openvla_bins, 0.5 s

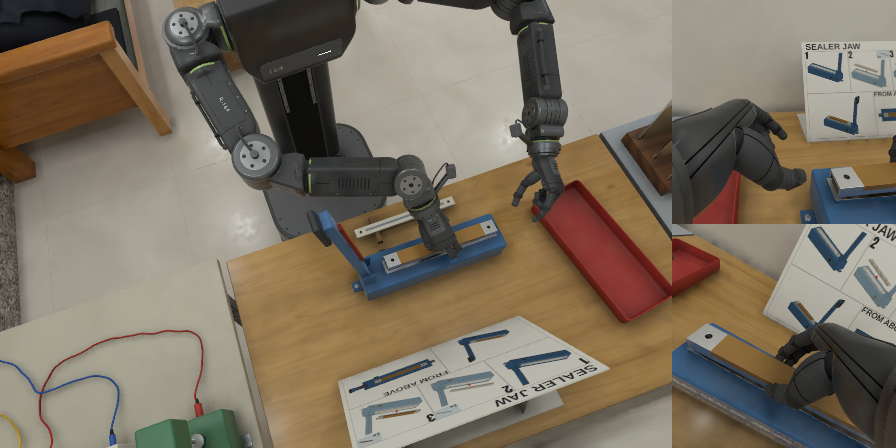R 246 37 1032, 36 29 89, 32 86 -40, 23, tips 13 22 104, 21 57 105, 7 57 105, -8 33 50, -18 33 45. L 401 -30 1001, -41 79 45, -52 -61 60, 27, tips 13 -12 104, 13 -66 106, 5 -37 62, -9 -34 55, -18 -33 50. Base. Camera 1068, -8 -40 -91

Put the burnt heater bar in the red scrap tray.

104 100 121 132 134 118 25 128 128 128 128 128 128 128 128 128 128 129 127 128 128 128 119 131 128 134 130 132 86 128 128 128 128 128 128 128 128 128 128 128 128 128 128 128 128 128 128
